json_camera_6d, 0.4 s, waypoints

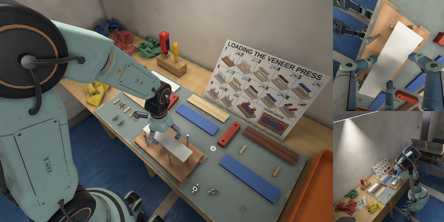R -14 97 718, 8 62 78, 68 -61 41, 83, tips 0 -37 147, 46 30 147, -46 30 147. Base. Camera 741, -7 -61 -79
{"arm": {"position": [-0.014, 0.097, 0.718], "rotation": [-0.731, -0.499, 0.466, 0.678, -0.609, 0.412], "gripper": 0.083, "thumb": [0.000, -0.037, 0.147], "index": [0.046, 0.030, 0.147], "middle": [-0.046, 0.030, 0.147]}, "base": [0.000, 0.000, 0.000]}

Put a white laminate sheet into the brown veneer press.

{"arm": {"position": [-0.013, 0.115, 0.741], "rotation": [-0.731, -0.498, 0.466, 0.678, -0.609, 0.411], "gripper": 0.068, "thumb": [0.000, -0.029, 0.145], "index": [0.045, 0.026, 0.147], "middle": [-0.046, 0.026, 0.147]}, "base": [0.000, 0.000, 0.000]}
